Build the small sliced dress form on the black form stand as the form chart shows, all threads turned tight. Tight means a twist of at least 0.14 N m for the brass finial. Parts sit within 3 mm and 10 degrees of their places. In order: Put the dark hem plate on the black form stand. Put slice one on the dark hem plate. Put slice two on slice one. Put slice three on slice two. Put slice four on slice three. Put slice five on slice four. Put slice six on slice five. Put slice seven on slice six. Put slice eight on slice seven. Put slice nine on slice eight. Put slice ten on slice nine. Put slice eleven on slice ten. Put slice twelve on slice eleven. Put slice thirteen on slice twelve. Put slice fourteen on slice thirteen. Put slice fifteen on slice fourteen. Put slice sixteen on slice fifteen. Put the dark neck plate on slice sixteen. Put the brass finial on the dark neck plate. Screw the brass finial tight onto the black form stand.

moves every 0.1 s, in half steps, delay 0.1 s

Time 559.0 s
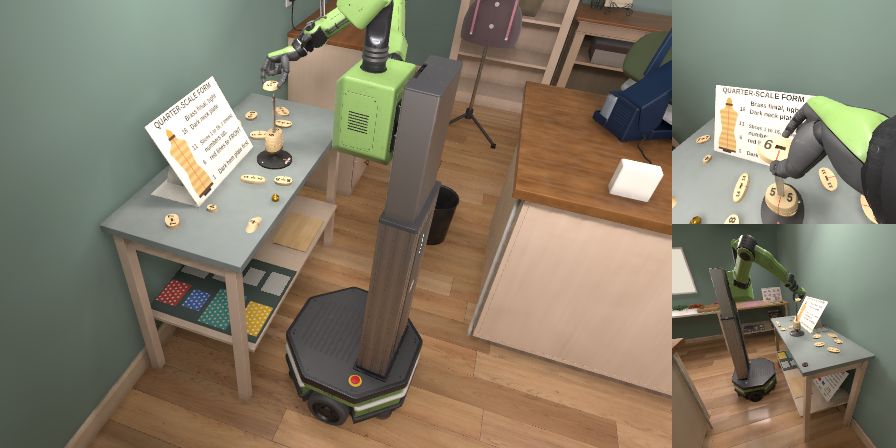C539 R458680657482583448404496527027t515518624i515574625m506545563r490542556e550602674

R505508493504492491500
hold
hold
hold
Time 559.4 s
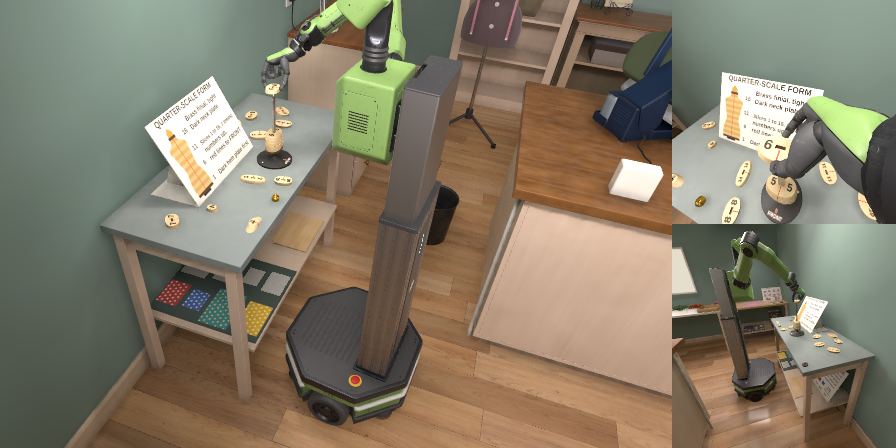C539 R458681656488585448403500523027t515518624i515574625m506545563r490542556e548600673

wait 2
R499504502497504501500
R499508502497508501500
R500512500
R501512498502504501500
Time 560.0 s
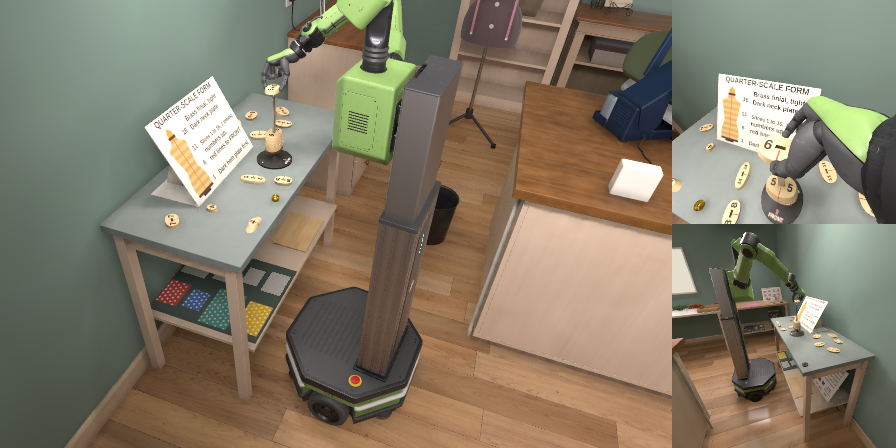C539 R458683656485584448404500527027t515518624i515574625m506545563r490542556e548601674

R499510497
R499508497503502499500
R500508500504502500500
R500508500
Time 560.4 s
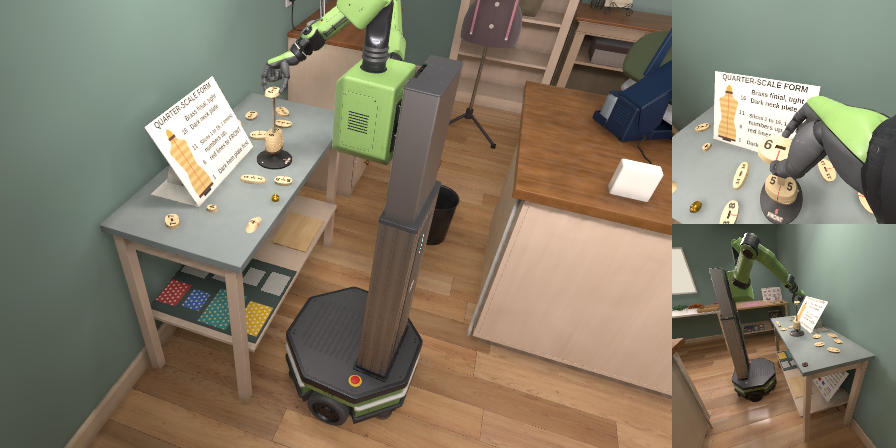C539 R458685656485585450404499528027t515517624i515573625m506545563r490542556e548601674

R500508500504502501500
R500510500
R499512497504502500500
R499512497504502500500
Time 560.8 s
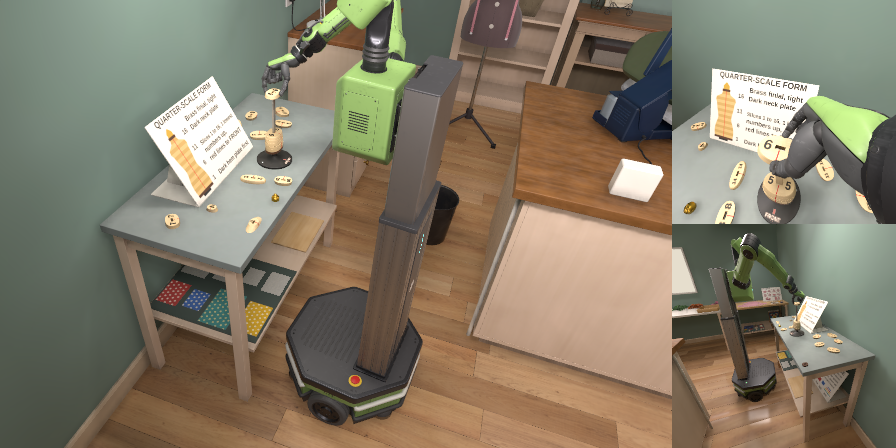C539 R458687656484586452404498529027t515517624i515573625m506545563r490542556e547602674

R499510497504502500500
R500508500504502500500
R500510500504502500500
R498510499503502497500
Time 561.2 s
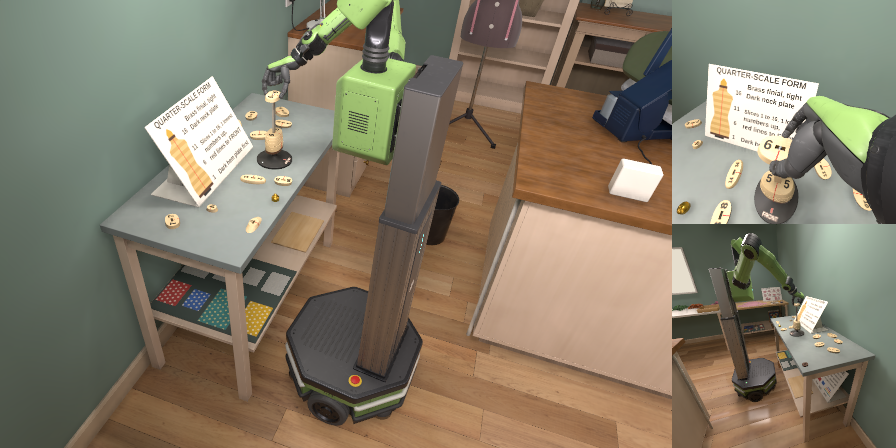C539 R458689656483588455405497531027t516517624i515573625m506545563r490542556e546602674

Rt500512499r500501500
R498502499
hold
hold
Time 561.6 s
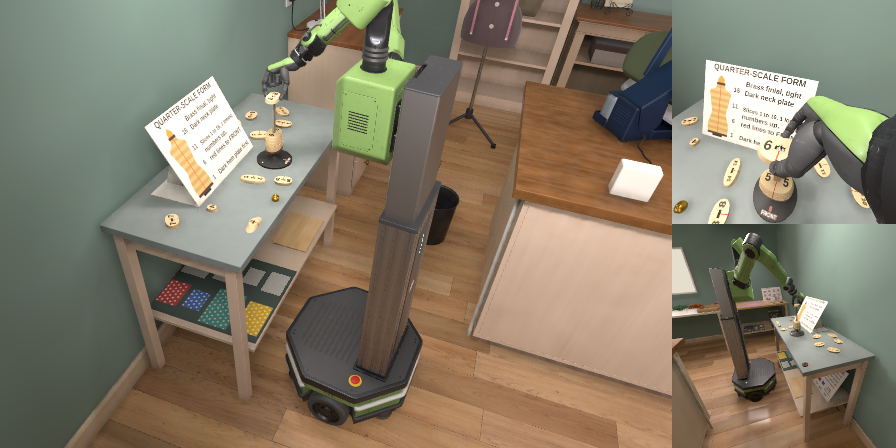C539 R458689656484588456405499531027t515517625i515573625m506545563r490543556e545601674

hold
hold
hold
hold
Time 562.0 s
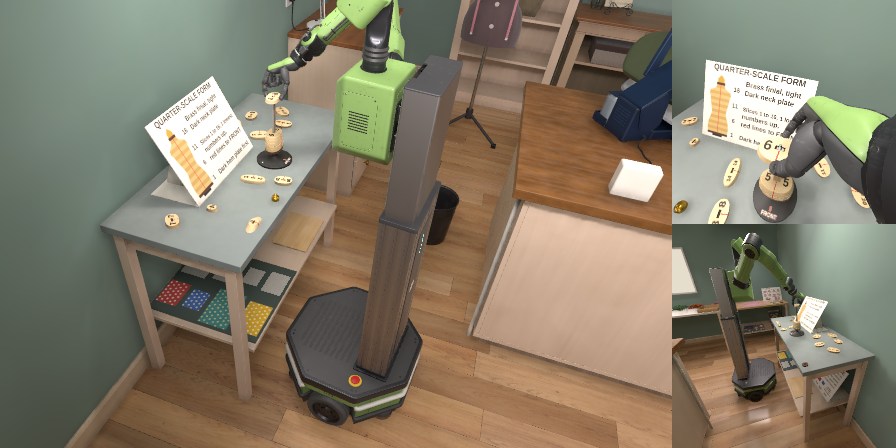C539 R458690656484588456405499531027t515517625i515573625m506545563r490543556e545601674

R500504500
R500514500e502514501
R500526500e500526500
R498540499e500538500
R498552499e499546502
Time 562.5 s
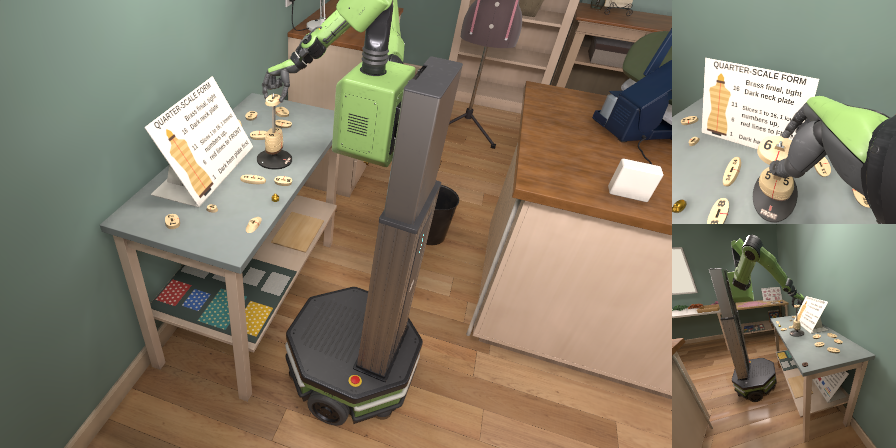C539 R459693656484588456405498531027t515517625i515573625m506545563r490543556e545606674

R498558499e499552502
R498554499e499550502
R496550499499500502500e500548500
R496550499e500546500
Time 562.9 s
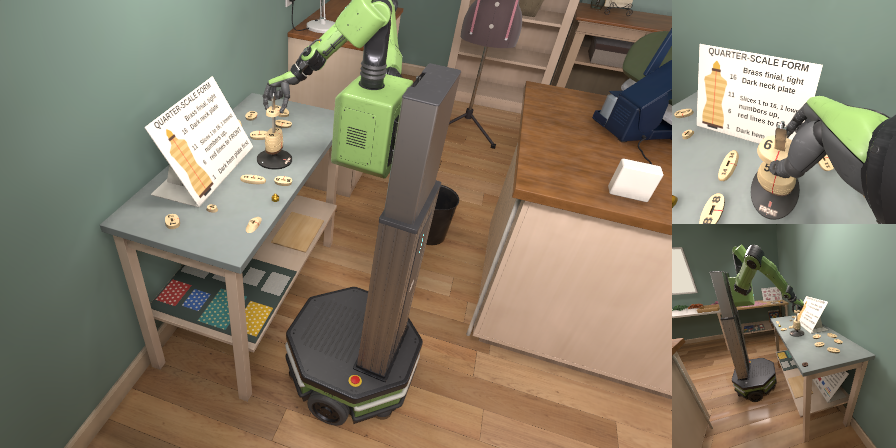C539 R459705656484589456405499532027t515517625i515573626m506545563r490543556e545617675

R496548499e500546500
R496548500e498544499
R496546500e498544499
R496548499e498544499
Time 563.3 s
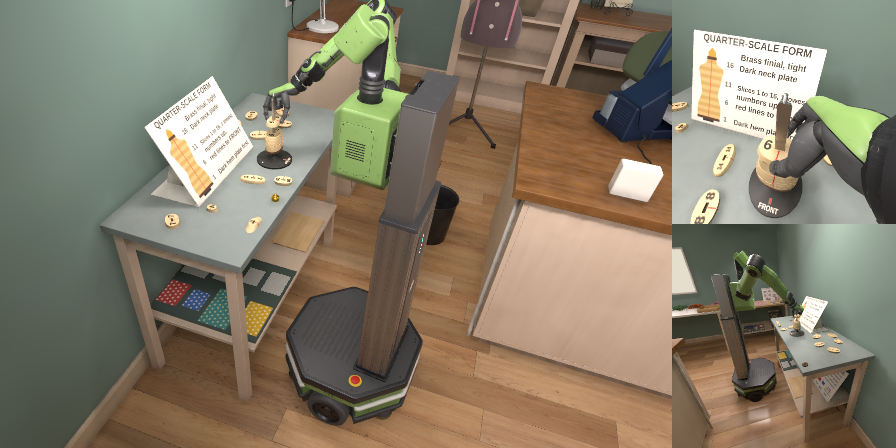C539 R459715656484589456405498532027t515517625i515573626m506545563r490543556e545627675

R496542499e501544498
R496532499e501536498
R497516501
hold
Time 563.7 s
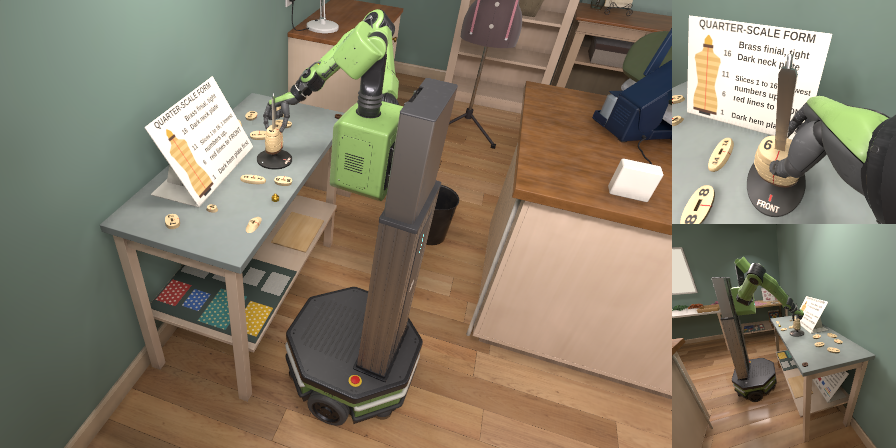C539 R458722656484588456405498532027t515517625i515573625m506545563r490543556e545634674

R500502500
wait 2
Rt500508499i501493499
Rt500502500i500498500
Rt500499500i500501500
R499500502t500498500i500502500
R500492506497494501500t500497500i500503500
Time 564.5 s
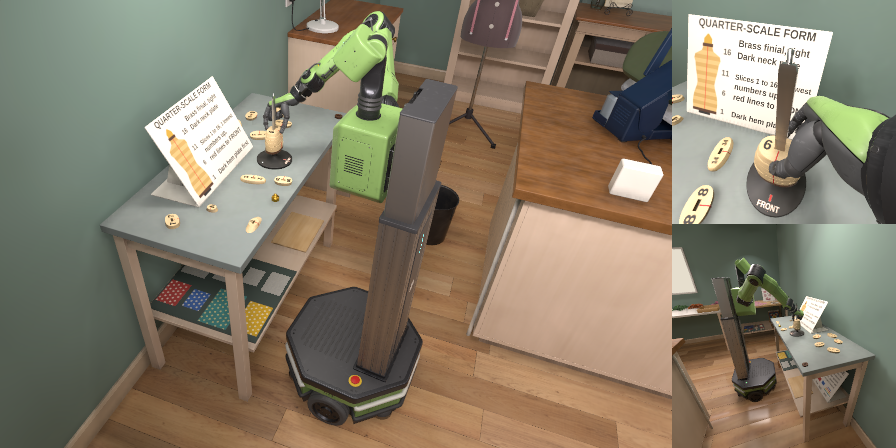C539 R458722656484588456405498532029t516515625i515574626m506545563r490543556e545634674

R502482511492490503500t500495500i500506500m500500501r500499501
R504470517489486502500t500488500i500514500m500499505r500498505
R503460525487486501500t500482500i500520500m500498507r500499505
R498454538488494504500t500486499i500516499m500499507r500499505
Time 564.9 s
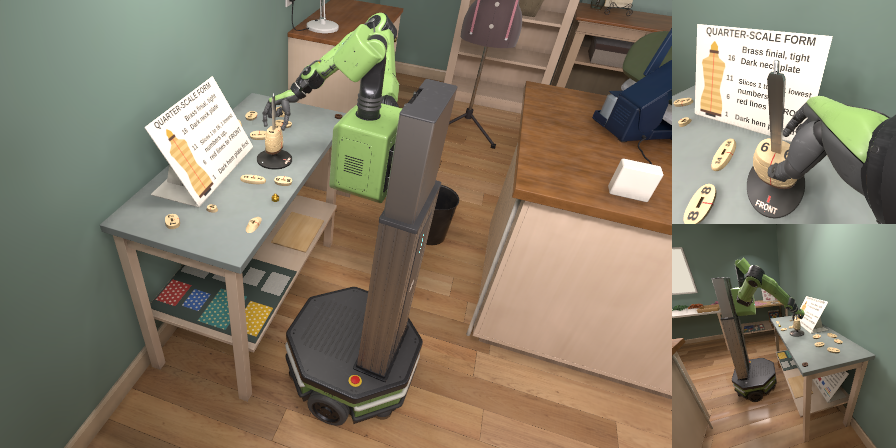C539 R459718659486585450403499525043t516506625i515585626m506544566r490542559e549636675

R492454548492506510500i500509499m500500506r500499505
R486462557496516516500
R482472557499524519500t499500500r500499503
R480478557501528520500m500500501
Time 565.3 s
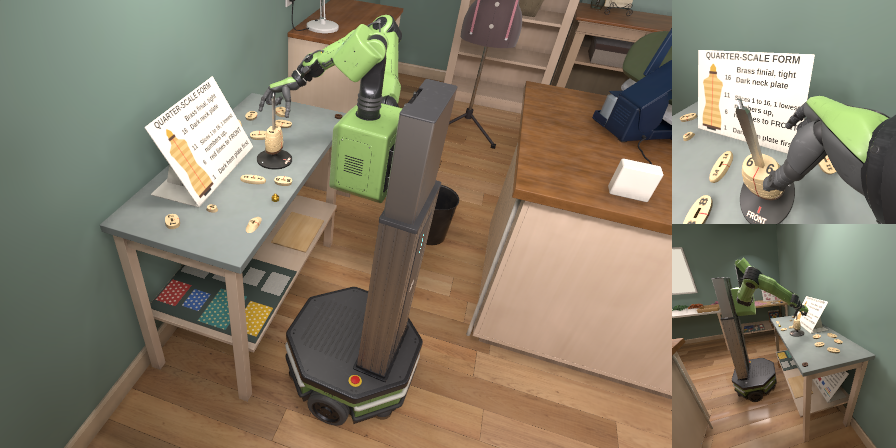C539 R457709669477581447405492530060t516495624i515598625m506543573r490541565e555639676

R483478554502528518500
R487480544502522516500
R491484533502518511500
R495490518
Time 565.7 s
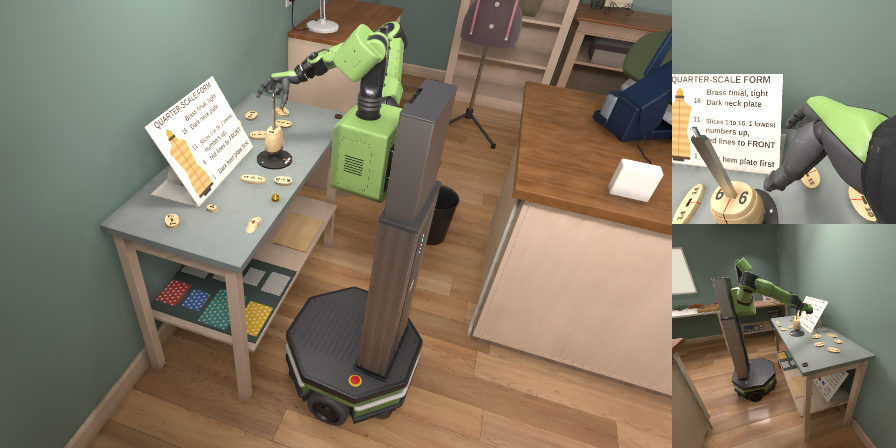C539 R453705679458578453413481546060t515496624i515598625m506543574r490540566e560644677

hold
hold
hold
hold
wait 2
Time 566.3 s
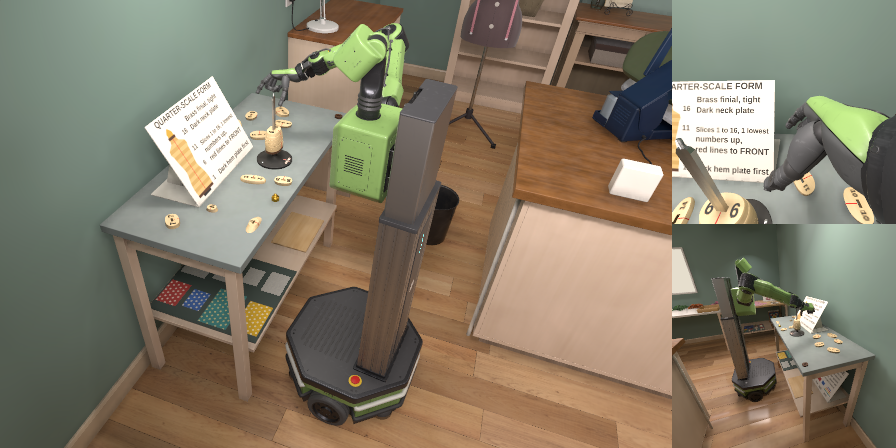C539 R452704681456577455415480548060t515496624i515598625m506543574r490540566e560644677

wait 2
R500496500
R500482500e502486501
R500464500e502468501
R501450498e502456501
R501448498500500500500e502454501
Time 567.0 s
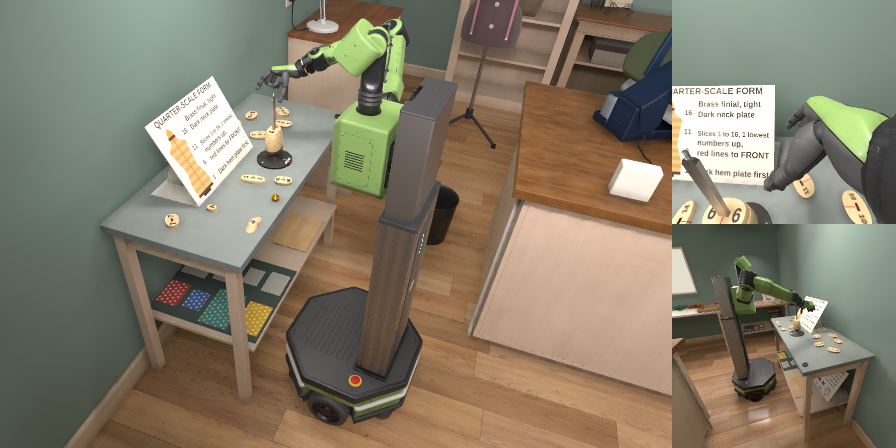C539 R452697681456577454415479548060t515496624i515598625m506543574r490540566e560638677

R501452498e502456501
R500464500e502464501
R501482498e502480501
hold
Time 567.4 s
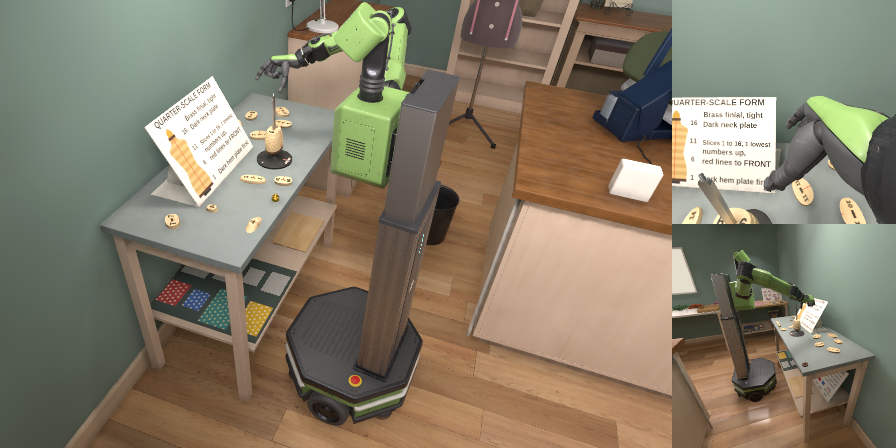C539 R452690681455577455415479548060t515496624i515598625m506543574r490540566e560630677

R500500500
hold
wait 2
B500500503
B500500509
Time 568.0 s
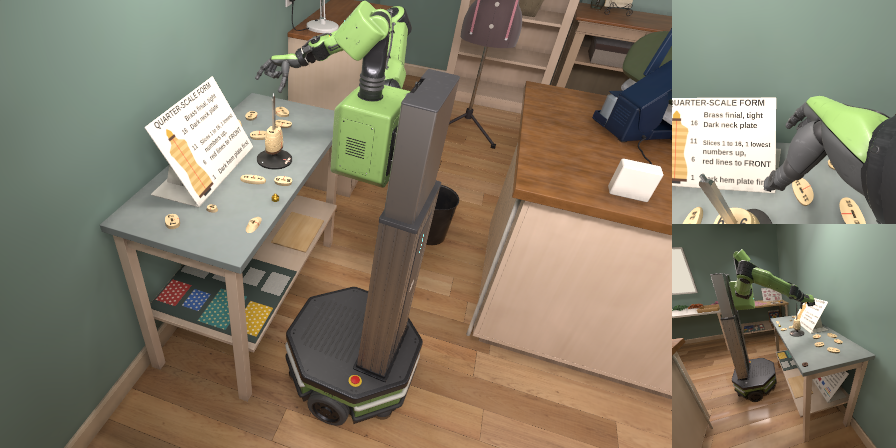C539 R452690681456577454415480548060t515496624i515598625m506543574r490540566e560630677

B500500518
B500500527
B500500535
R499500497 B500500543
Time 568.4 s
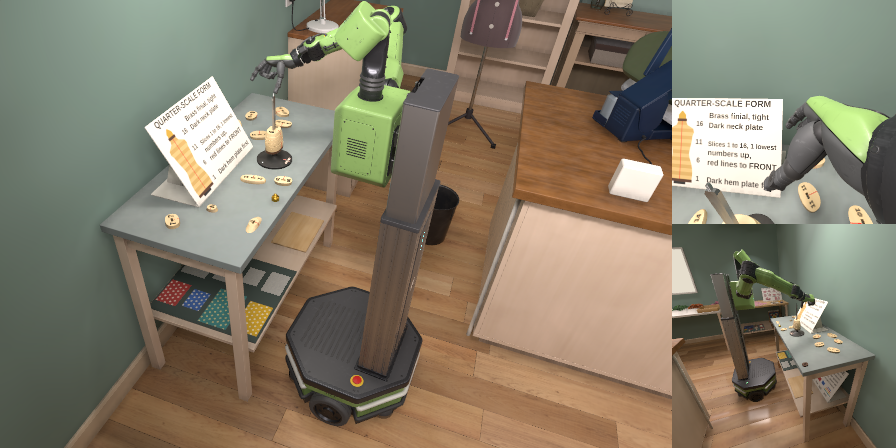C539 R445690675458577452412479543060t515496624i515598625m506543574r490540566e551630678

B500500550
B500500557
R499498497 B500500562
B500500568
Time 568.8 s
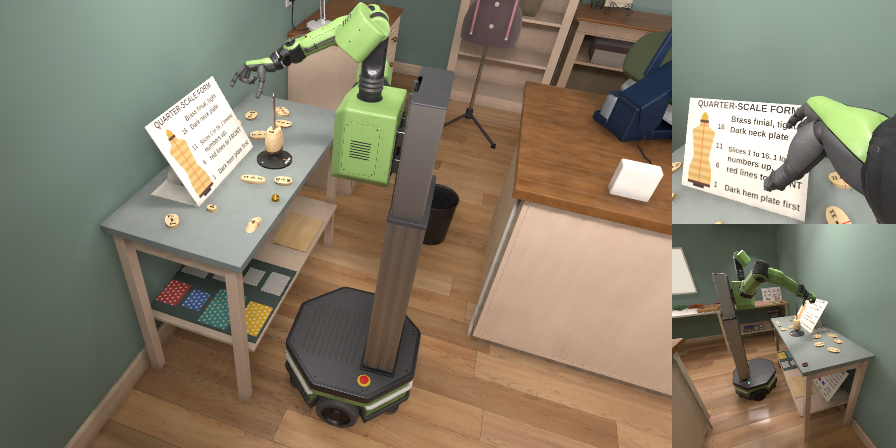C539 R428690659466577446407479530060t515496624i515598625m506543574r490540566e531630677

B500500573
B500500577
B500500581
B500500584
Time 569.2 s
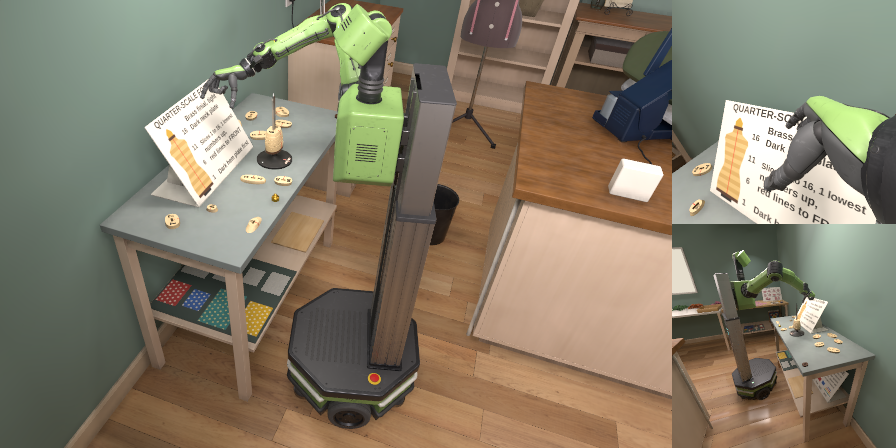C539 R408690632478577440403480510060t515496624i515598625m506543574r490540566e504630671

B500500586
B500500587
B500500588
B500500588
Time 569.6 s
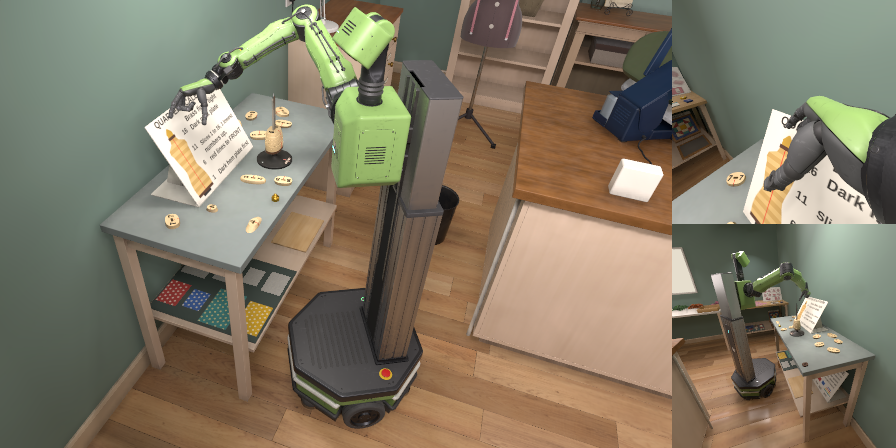C539 R393690596493577437403480485060t515496624i515598625m506543574r490540566e476630657

B500500587
B500500585
B500500581
B500500577
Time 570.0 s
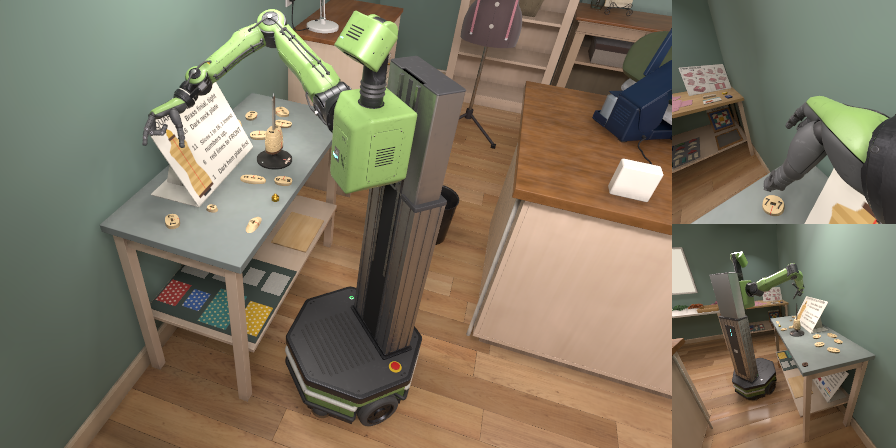C539 R387690557509577437410480462060t515496624i515598625m506543574r490540566e453630638

B500500573
B500500568
B500500562
B500500556
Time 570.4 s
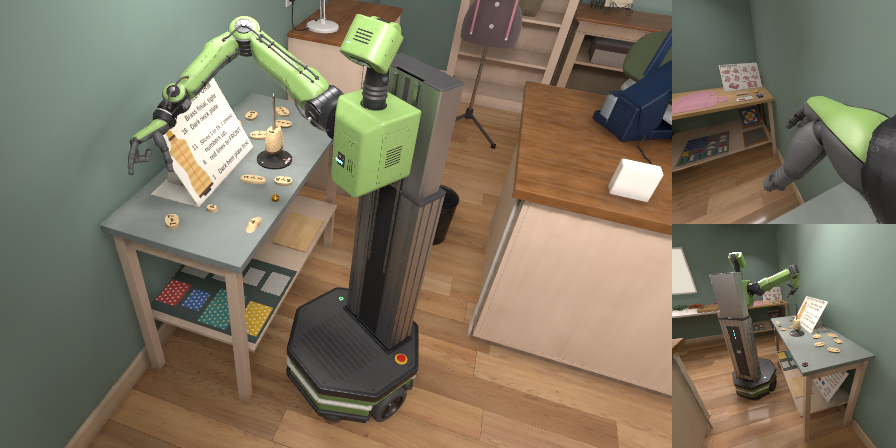C539 R390690524522577440420480444060t515496624i515598625m506543574r490540566e438630618

B500500550
B500500543
R500500500 B500500534
R499500502 B500500526
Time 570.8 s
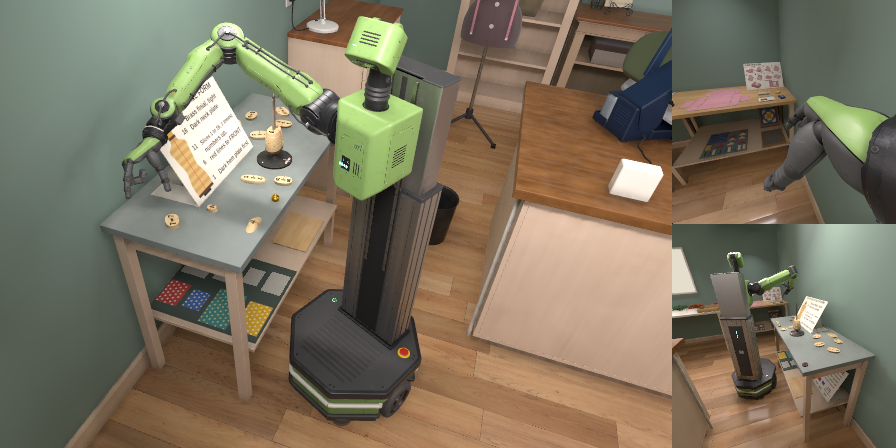C539 R395690503530577444428480434060t515496624i515598625m506543574r490540566e430630603

B500500518
B500500510
R499500502
hold
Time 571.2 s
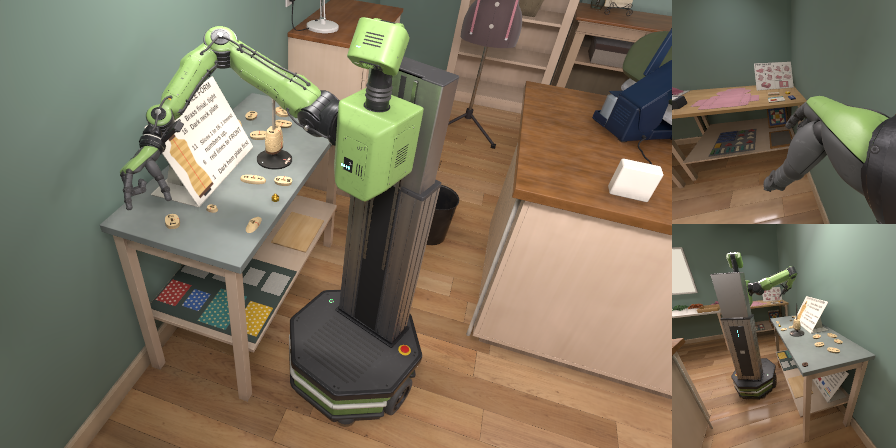C539 R397690496532577445431480430060t515496624i515598625m506543574r490540566e429630599

hold
hold
hold
R497518503496508499500
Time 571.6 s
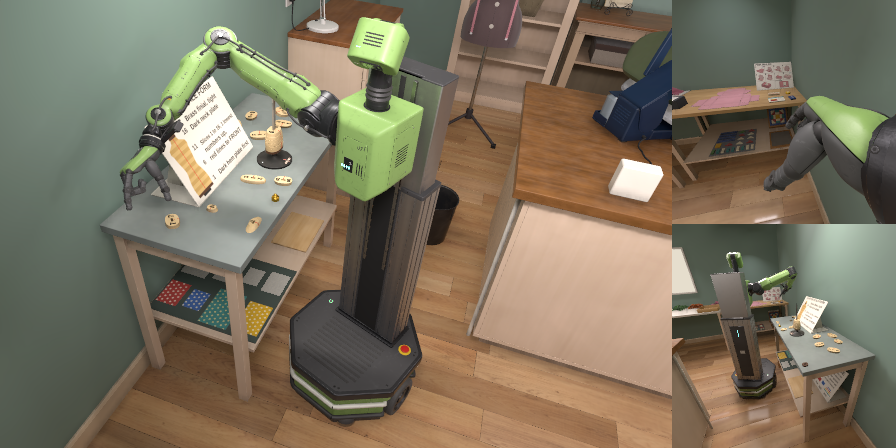C539 R397690497532577445431479430060t515496624i515598625m506543574r490540566e429630600

R492538510491516495500
R489556517488524493500
R484562519488532493500
R483558521490536494500
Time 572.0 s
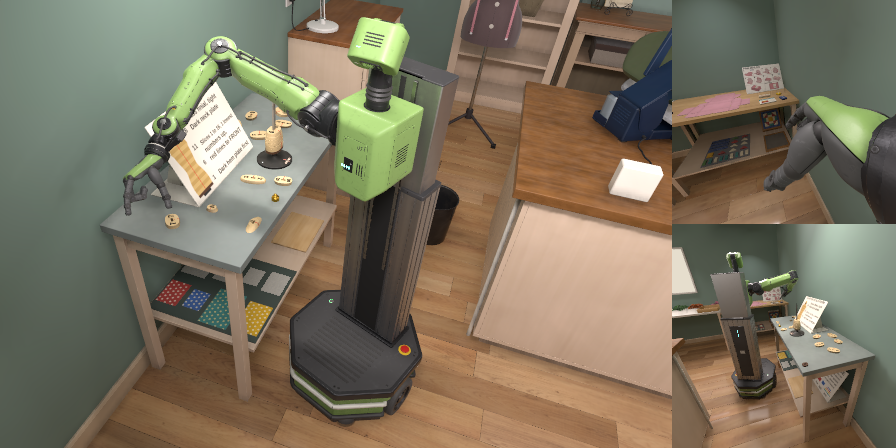C539 R394700499526571435420478444060t515496624i515598625m506543574r490540566e428643606

R482552523489536496500
R479548526491536496500
R478544528493536495500
R478542530495536496500
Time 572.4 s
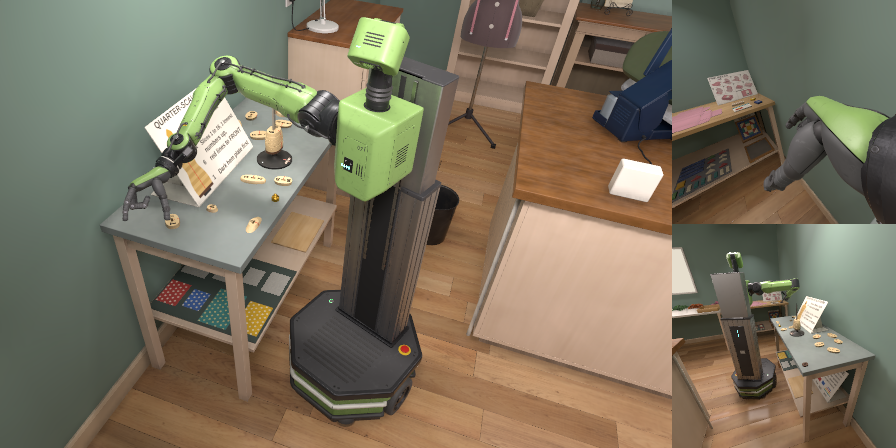C539 R389710504510566426408478468060t515496624i515598625m506543574r490540566e430658612

R481538531497538497500
R481536533497538497500
R482534536498538495500
R483532538500536496500
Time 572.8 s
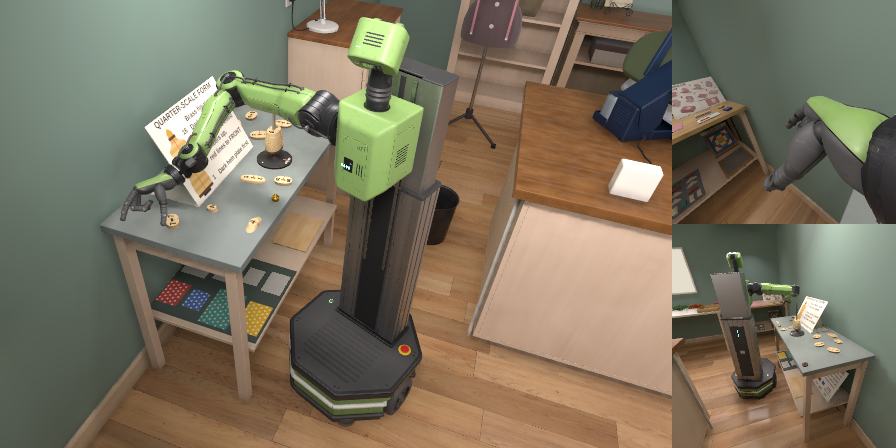C539 R384717511491564424402481495060t515496624i515598625m506543574r490540566e434671616

R485530539500538496500
R486530542500538496500
R490530543502538494500
R493530545502536494500
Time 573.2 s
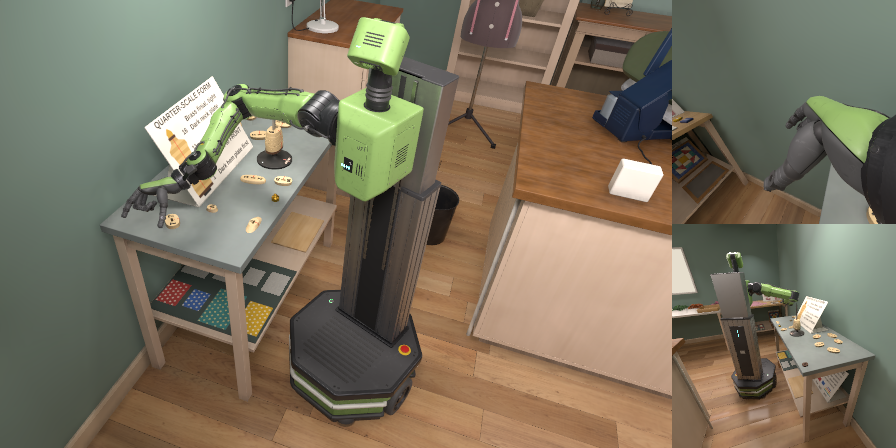C539 R381724520474565429404484521060t515496624i515598625m506543574r490540566e438682618

R495530545503536493500
R497528546503536493500
R501526548505536493500
R505526547505536491500
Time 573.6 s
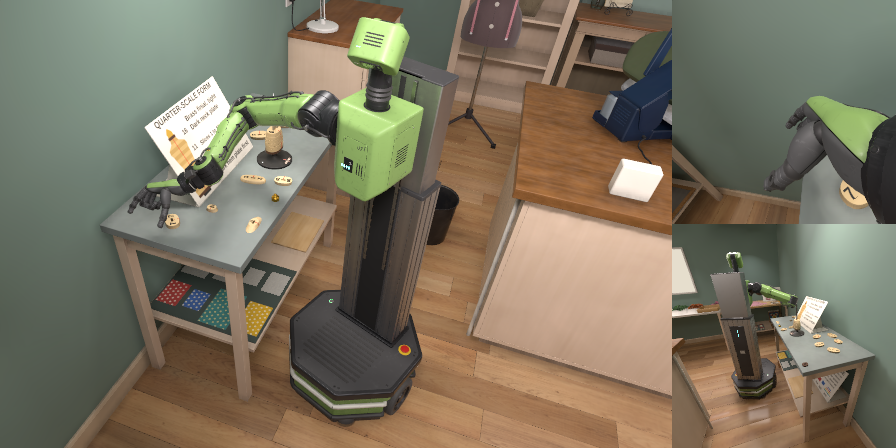C539 R379730530460568439412488545060t515496624i515598625m506543574r490540566e442691618

R508526546505536491500
R512526546506536490500
R515524544506536490500
R519522544507536488500
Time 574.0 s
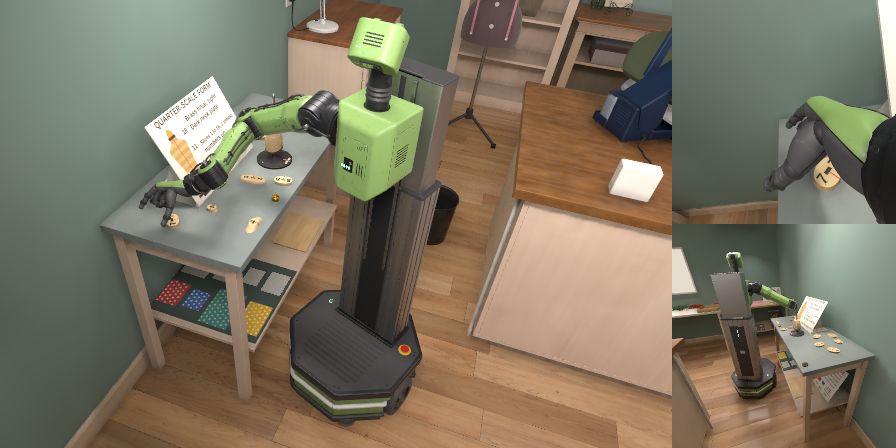C539 R381736540451574453425492566060t515496624i515598625m506543574r490540566e446701616

R522520543507536488500
R526520542507536488500
R529518541507534488500
R532516540508534486500
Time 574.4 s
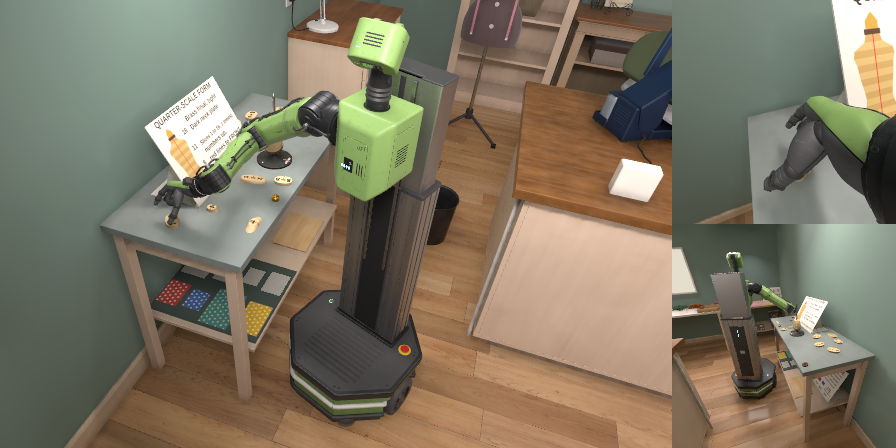C539 R387740549448580470443494582060t515496624i515598625m506543574r490540566e450708613

R535512537510534487500
R530508529507528488500
R522506519505520491500
R513502511504510495500
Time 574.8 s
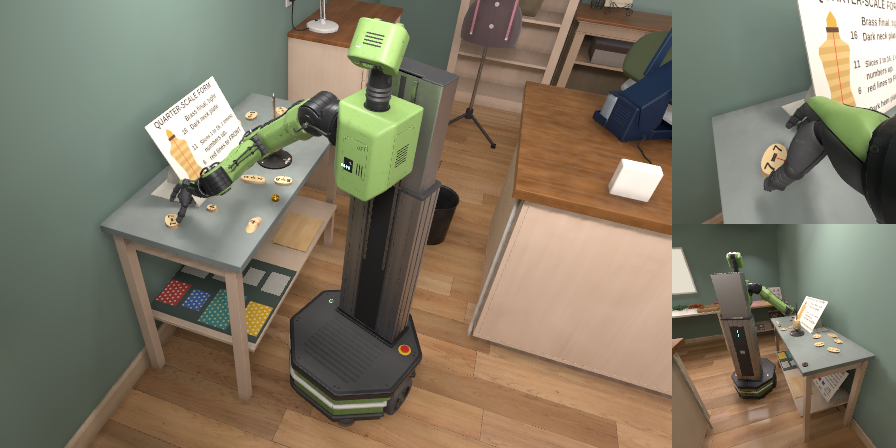C539 R393742556450585484460494592060t515496624i515598625m506543574r490540566e452714609

hold
R500500500
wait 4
R499500497
hold
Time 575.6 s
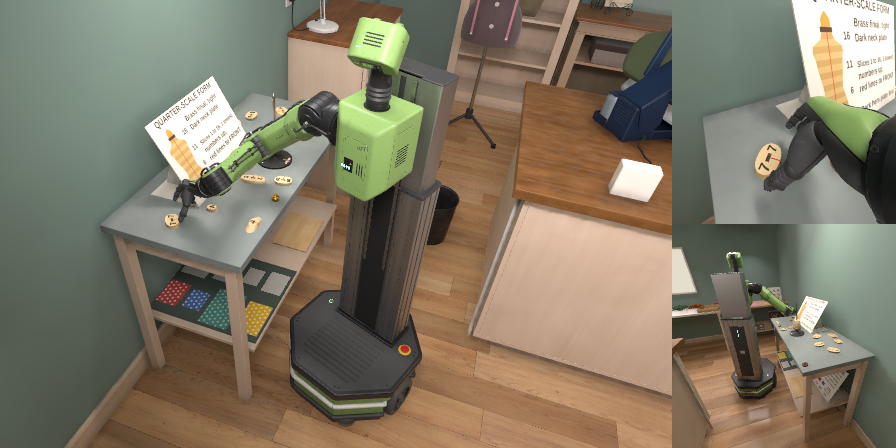C539 R393742557451586485461494592060t515496624i515598625m506543574r490540566e452714608

hold
hold
R495510496499500497500
R490522494498500495500
R482534491496500494500
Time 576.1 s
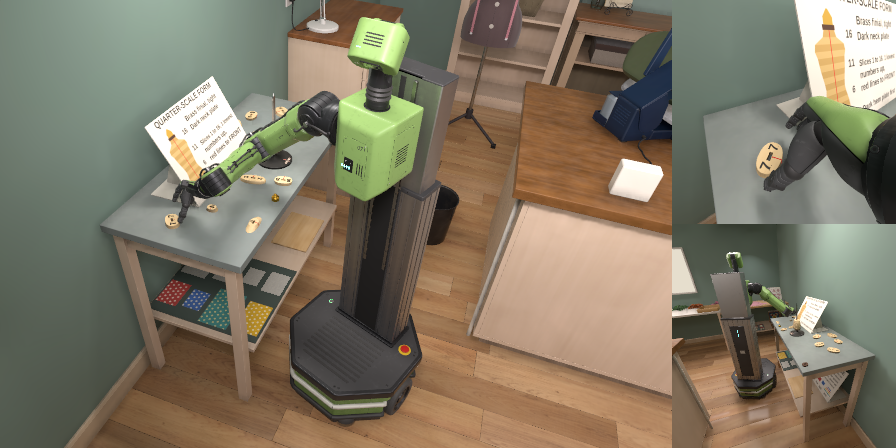C539 R392745556453587484461495592060t515496624i515598625m506543574r490540566e452715607

R479538492496500494500
R483534493
R487524495497498497500
R493514497
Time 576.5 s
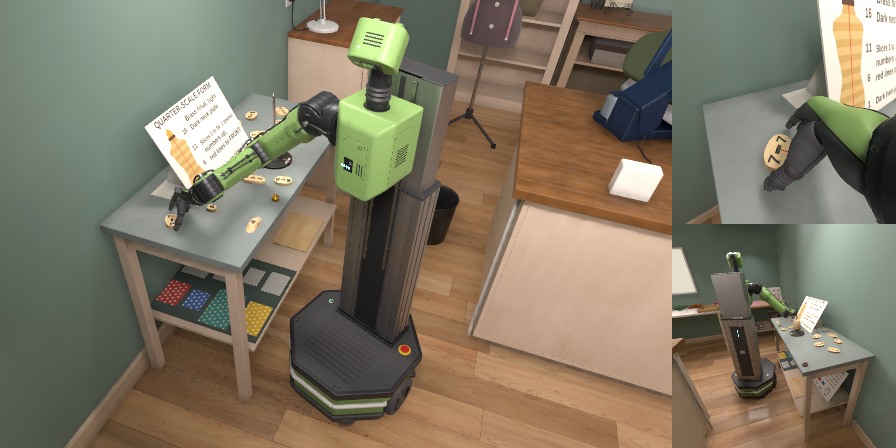C539 R389751554456588482461499592060t515496624i515598625m506543574r490540566e453718605

hold
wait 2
Rt500509500i500490500
Rt500512500i500487500
Rt500511500i500487500
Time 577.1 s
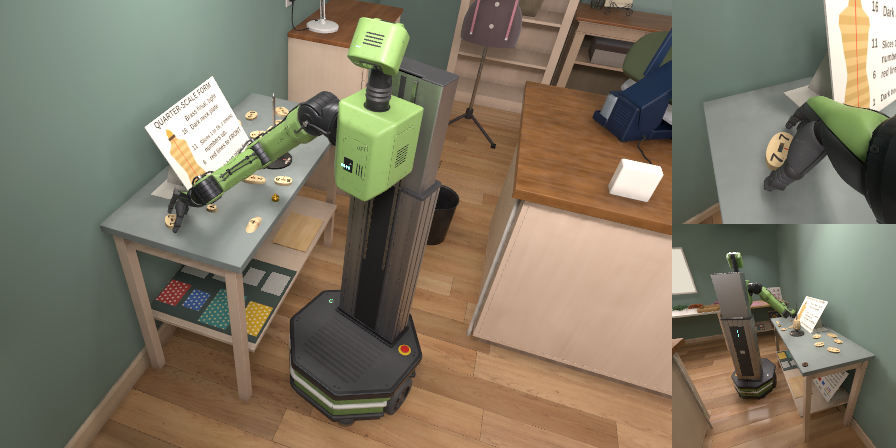C539 R388752554456588482460499592052t515501625i515592625m506543574r490540566e454718605

Rt500511500i500487500
Rt500511500i500494500
Rt500501500i500498500
Rt501505500i501494500m500500499r500500499
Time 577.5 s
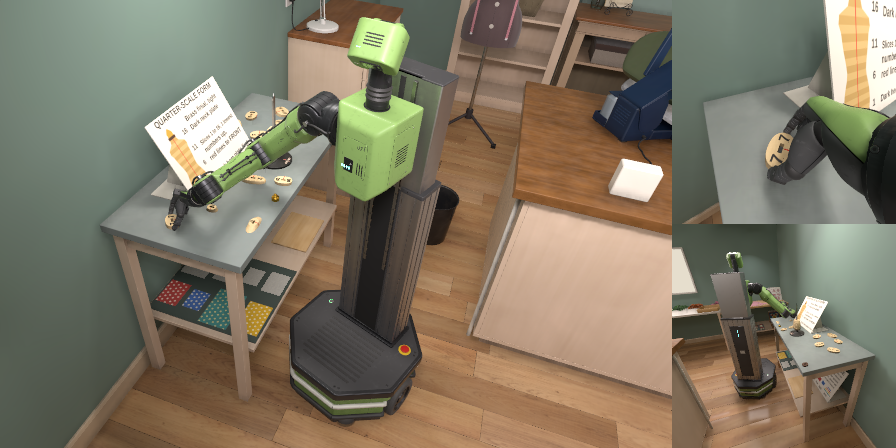C539 R388752554456588482460499592040t515509625i515584625m506543574r490540566e454718605

Rt500509500i501488500m500500497r500500497
R500490500t500511499i501488499
R501476498501502503500t500512499i501488499m500500497r500500497
R506462500502502505500t501513499m500500497r500500497
R518456505504500506500m500500497
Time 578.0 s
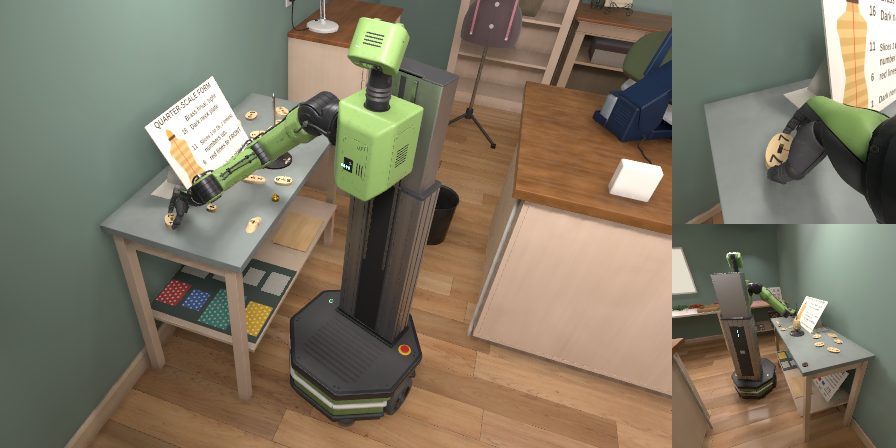C539 R388749554455587483461498592039t515509624i515581625m506543570r490540562e452717605

R524468509504498506500m500500497r500500497
R526488510500498504500
R521504508m500500497r500501497
R511504504
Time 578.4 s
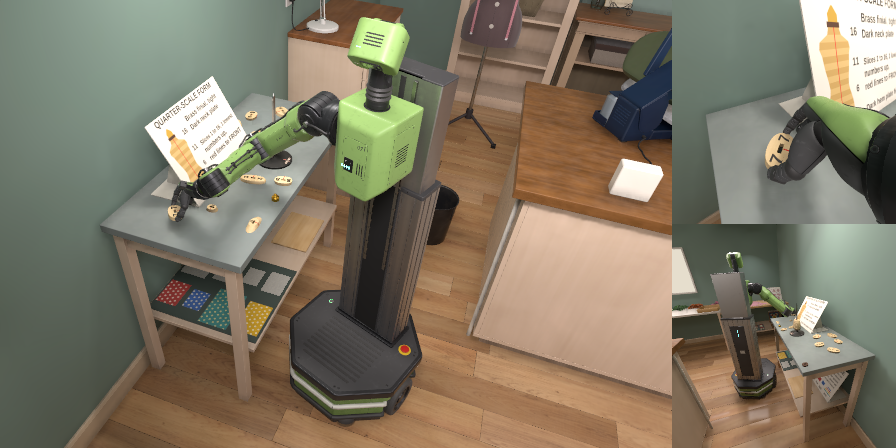C539 R393744556451586483460495592039t515509624i515582625m506543567r490540559e453714609

Rm500500497
Rm500501498r500501499
hold
R500498500
R500492500m500501499r499501499e501490503
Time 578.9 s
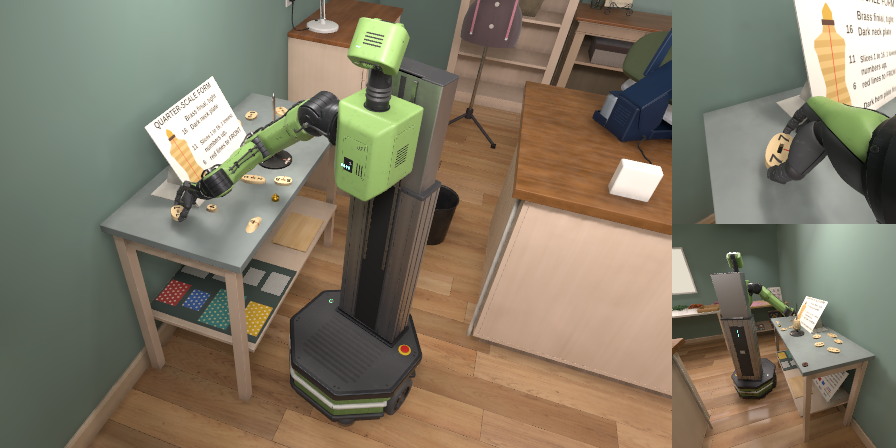C539 R394744556452586483460495592039t515509624i515582625m506544563r490542557e453714609

R500484500e501482503
R500474500e501472503
R500466500e499466502
R500456500e499456502
